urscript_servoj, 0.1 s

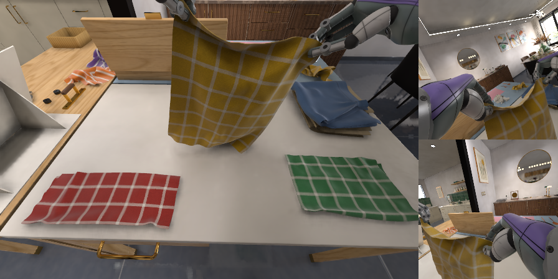R joints 92 79 -41 117 102 -45 43, 508 -200 1124, 11 73 -68, 97 6 22, 0, tips 16 43 122, 21 57 124, 4 55 124, -13 53 122. L joints 124 49 -60 124 66 -66 59, 507 39 1184, 34 -39 -86, -81 34 -47, 0, tips 14 -44 123, 21 -55 126, 4 -55 124, -13 -50 122. Torso joints 376. Base. Head 0 50. Camera 180 0 1251, 64 0 -77, 0 -100 0
servoj([1.6003, 1.3782, -0.7223, 2.0418, 1.7858, -0.7893, 0.7433]) # right
rq_move(255) # right
set_thumb([0.016, 0.043, 0.122]) # right
set_index([0.021, 0.057, 0.124]) # right
set_middle([0.004, 0.055, 0.124]) # right
set_ring([-0.013, 0.053, 0.122]) # right
servoj([2.1726, 0.8586, -1.0538, 2.1721, 1.1453, -1.1561, 1.0236]) # left
rq_move(255) # left
set_thumb([0.014, -0.044, 0.123]) # left
set_index([0.021, -0.055, 0.126]) # left
set_middle([0.004, -0.055, 0.124]) # left
set_ring([-0.013, -0.050, 0.122]) # left
set_torso([0.376])
set_base([0.000, 0.000, 0.0000])
set_head([-0.0015, 0.8720])

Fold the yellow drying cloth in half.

servoj([1.7387, 1.3645, -0.7821, 2.0700, 1.6685, -0.8666, 0.8085]) # right
set_thumb([0.017, 0.056, 0.117]) # right
set_index([0.021, 0.048, 0.121]) # right
set_middle([0.004, 0.053, 0.122]) # right
servoj([2.2071, 0.8449, -1.0785, 2.1822, 1.1140, -1.2070, 1.1082]) # left
set_thumb([0.017, -0.058, 0.117]) # left
set_index([0.020, -0.045, 0.121]) # left
set_middle([0.004, -0.052, 0.123]) # left
set_torso([0.378])
set_head([0.0004, 0.8694])
